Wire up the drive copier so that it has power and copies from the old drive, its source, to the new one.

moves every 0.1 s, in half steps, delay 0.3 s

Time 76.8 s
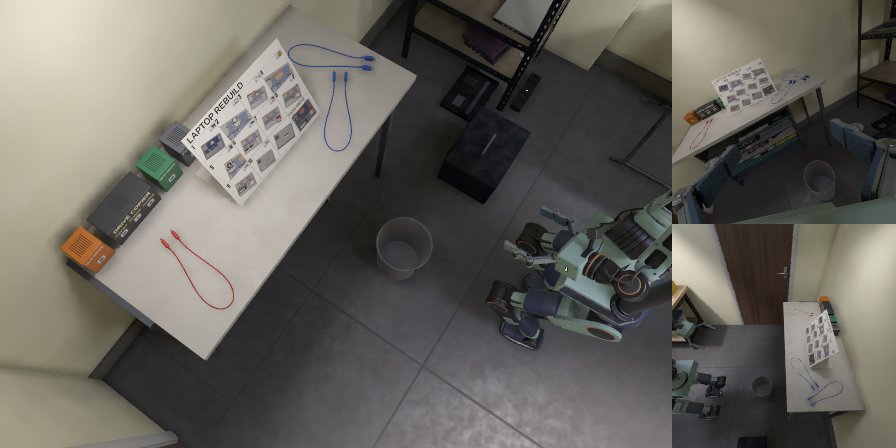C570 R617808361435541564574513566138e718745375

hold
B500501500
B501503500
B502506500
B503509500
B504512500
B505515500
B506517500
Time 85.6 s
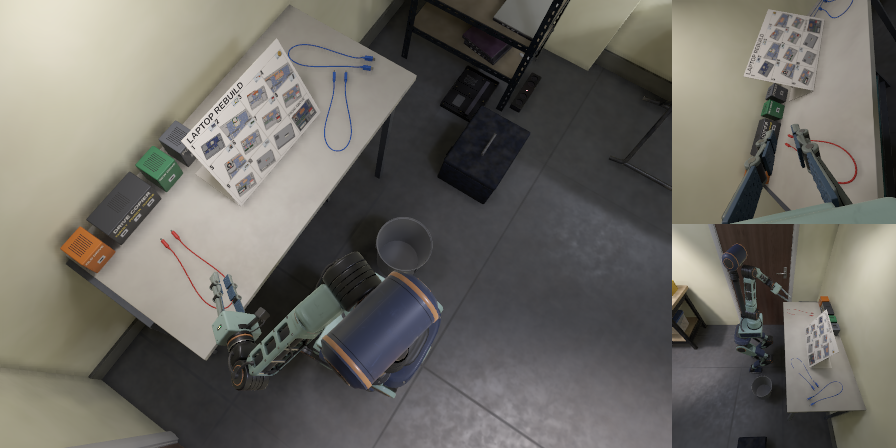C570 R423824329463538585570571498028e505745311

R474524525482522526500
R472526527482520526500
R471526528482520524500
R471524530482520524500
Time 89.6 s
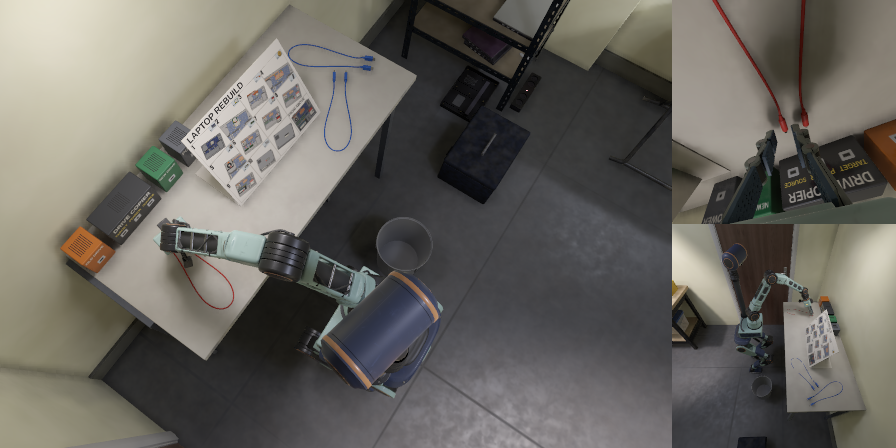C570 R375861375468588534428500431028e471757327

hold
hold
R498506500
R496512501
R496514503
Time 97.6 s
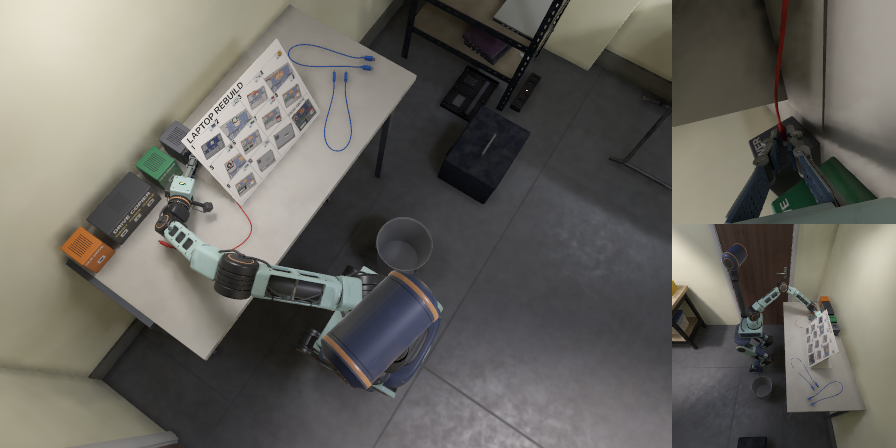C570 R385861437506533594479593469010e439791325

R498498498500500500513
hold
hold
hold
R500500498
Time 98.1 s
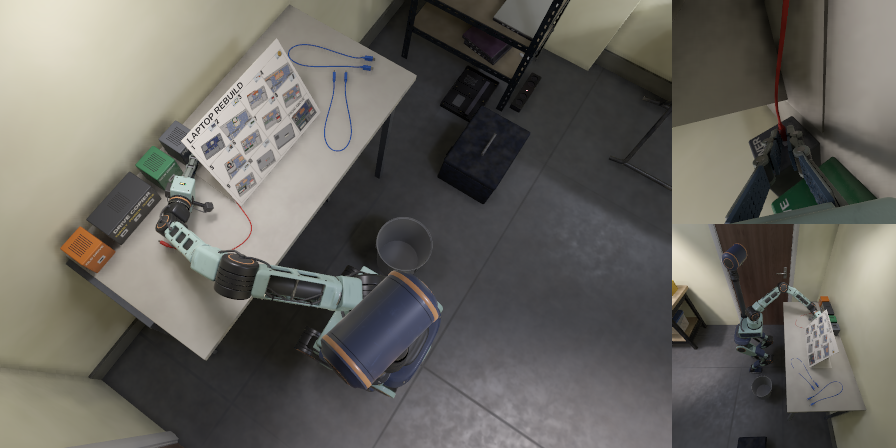C570 R385861437506533594479593469012e439791325

R499496492
R499490482
R500484465
R500478453
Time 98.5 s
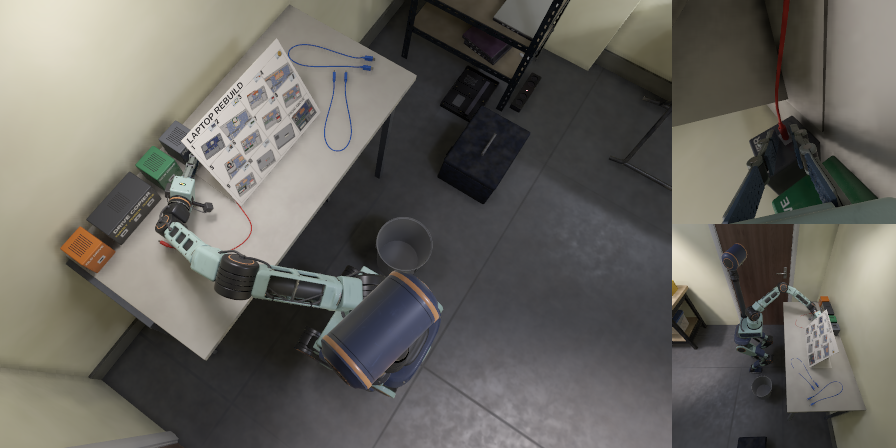C570 R385861437506533594479593469024e439791325

R495470442
R497464438500502500500
R496458432
R496458436
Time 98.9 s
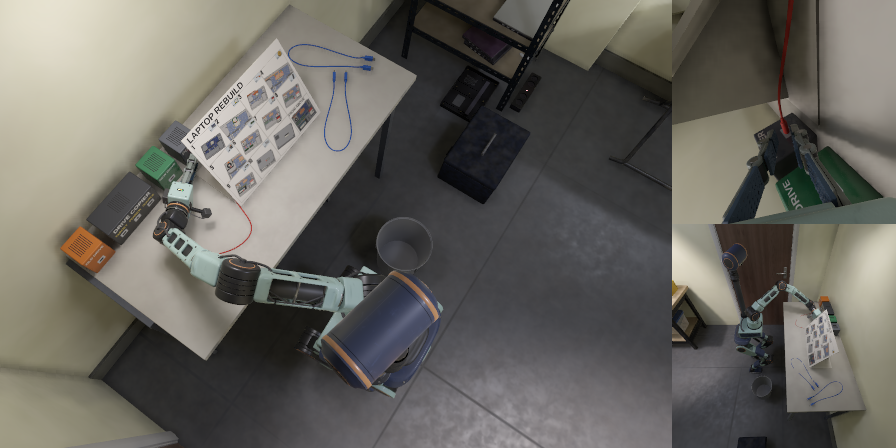C570 R385858430505533594479593469024e441787320

R497464448
R499474462
R500486478
hold
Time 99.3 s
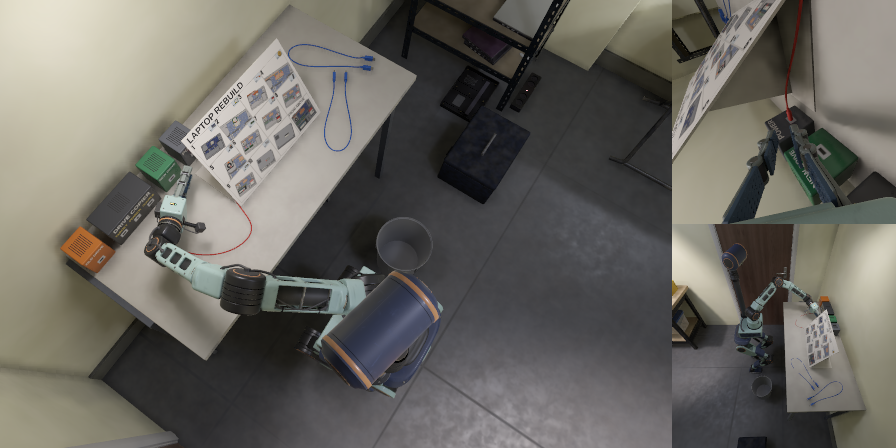C570 R384849415505533594479592469024e446780313

hold
hold
R499496492494498503505
R494492481487494508500
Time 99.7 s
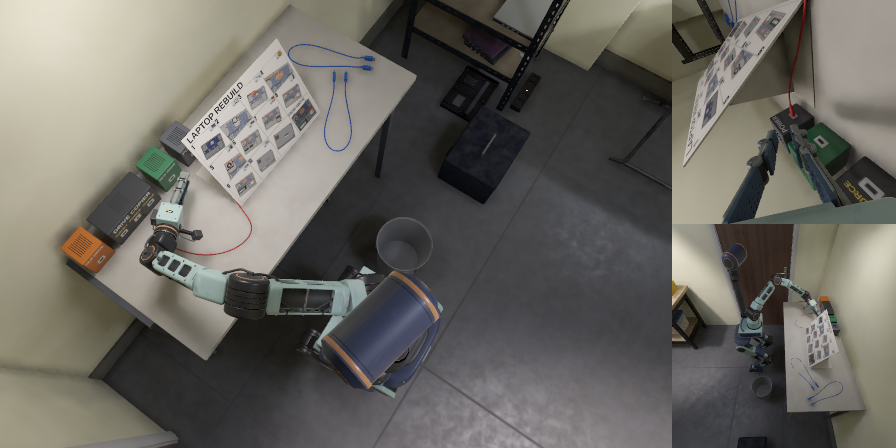C570 R384845410506533594478592469024e448778311

R492500467478492512500
R490512455470494516500
R487516452469496520500
R484516448471496520500
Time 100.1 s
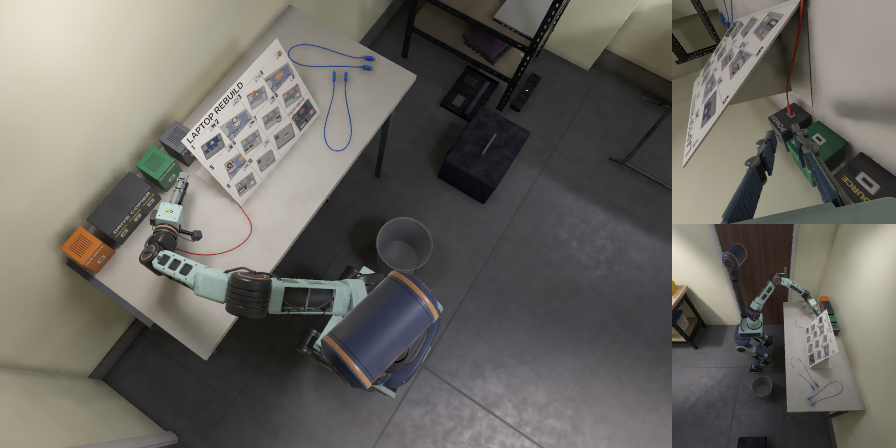C570 R383844408503537593477590464029e451775311

R482514446469496520500
R482510446469498520500
R482506448469498522500
R480504449469498522500
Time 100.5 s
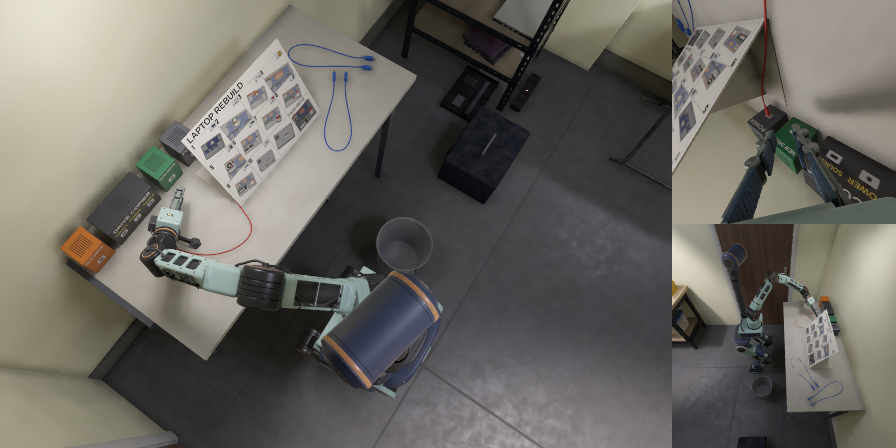C570 R380847397492556582467576445029e458767313

R481502451469498520500
R481500453469498520500
R480498457469498522500
R481496461469498522500
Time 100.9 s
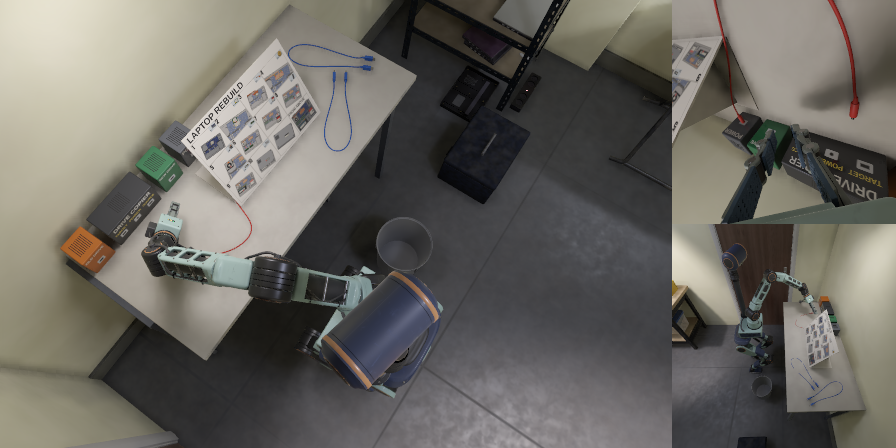C570 R376848385481571567457556429029e465760316

R483496464471496522500
R484494466471494522500
R487496472473494519500
R488500480477496516500
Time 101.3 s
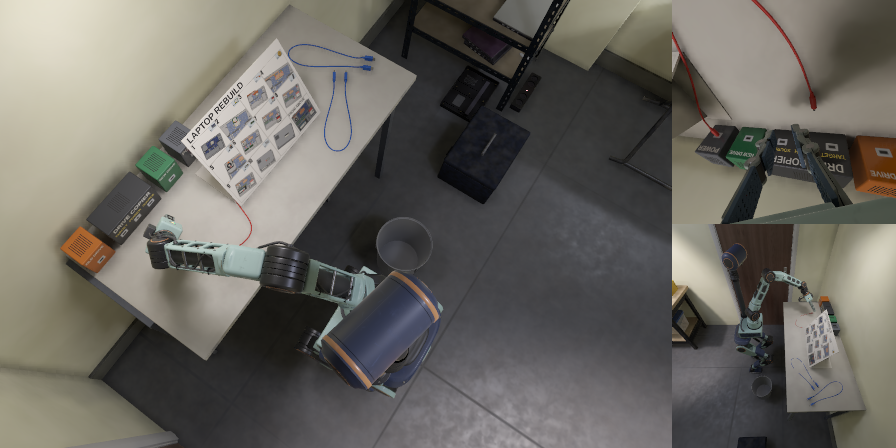C570 R372848376468580550451531418029e472756321

R491506485482496513500
R494508489488496510500
R497506494
R500502498498500502500
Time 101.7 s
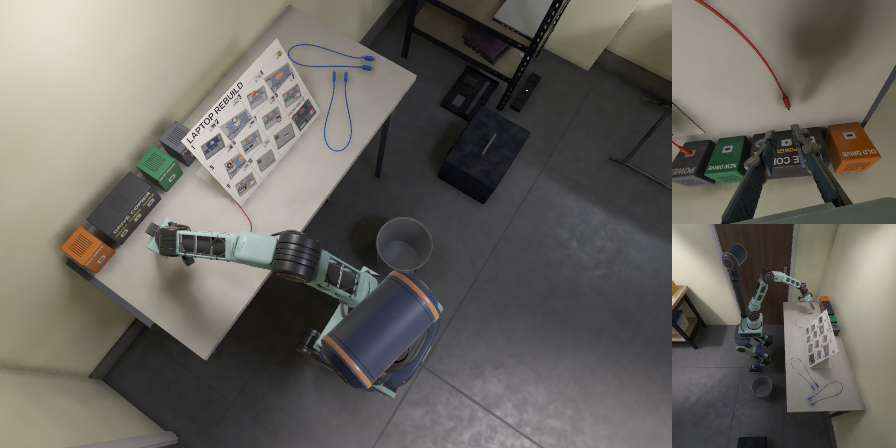C570 R369847370454582533451507413029e478753326

hold
hold
R502530502503498506500
R503560504506496511500
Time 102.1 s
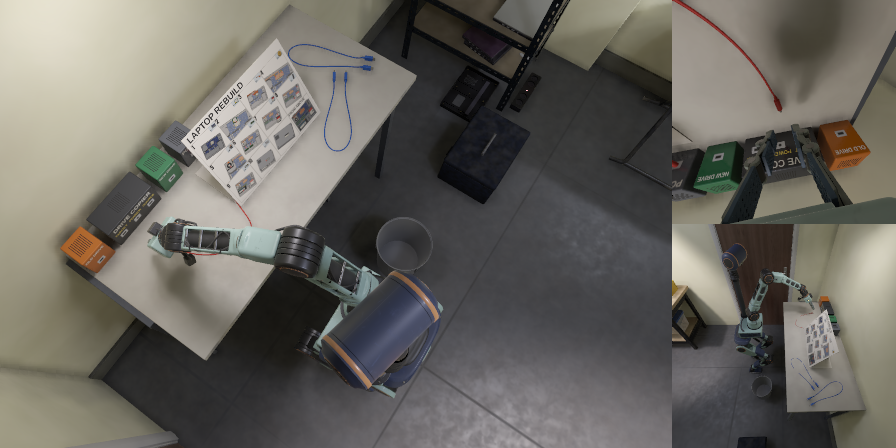C570 R368848368449582527453500412029e479752328

R502566500506496511500
R502554500503498508500
R502538500
R502528502
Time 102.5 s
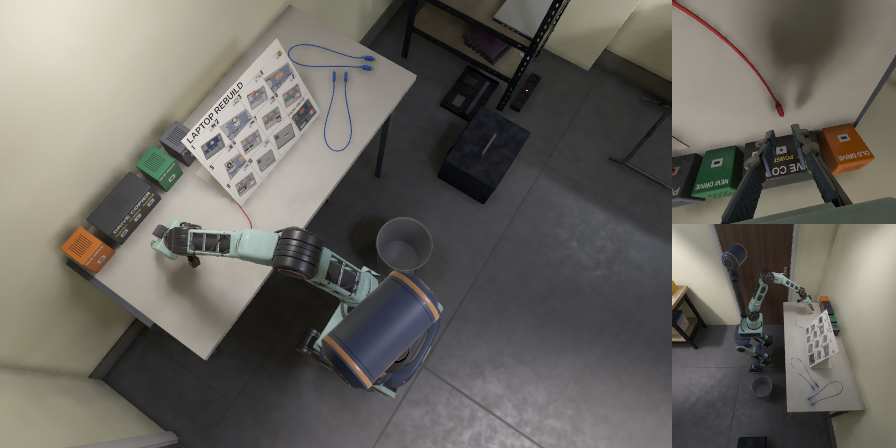C570 R368856369445578529454500411029e476754326

R500512500
hold
hold
hold
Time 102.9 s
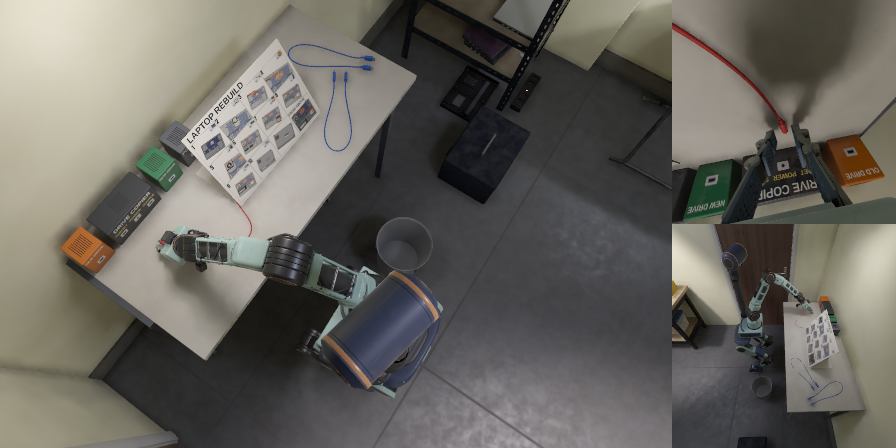C570 R368864369442576529455500411029e473756324

R500506500
R498512500
R498514500
hold
R500504500
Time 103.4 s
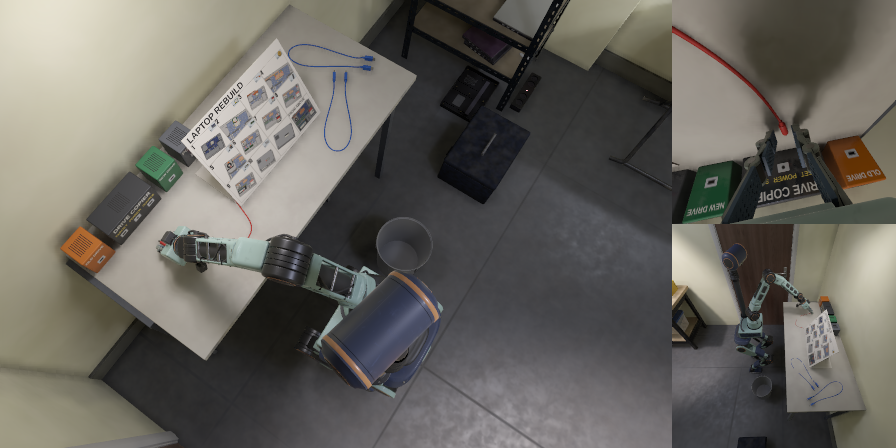C570 R368864369443577529455500411029e472756324

R500504500500500500490
R500504500500500500490
R500504500500500500473
hold
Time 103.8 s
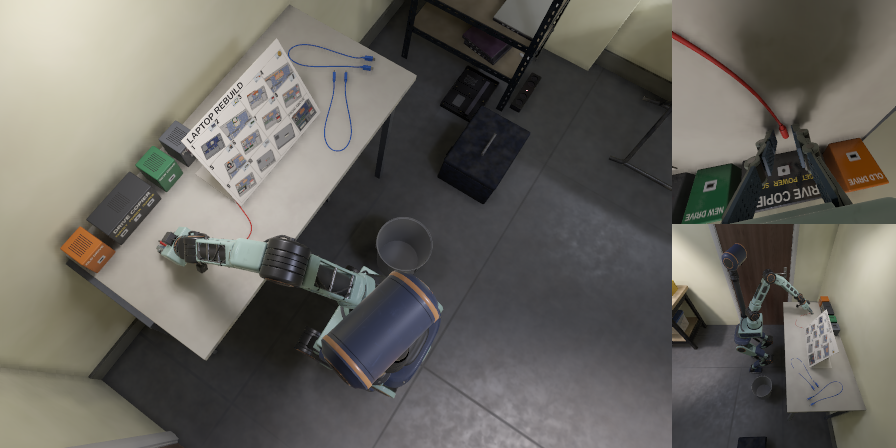C570 R368866369443576529455500411029e471757324

hold
hold
hold
hold
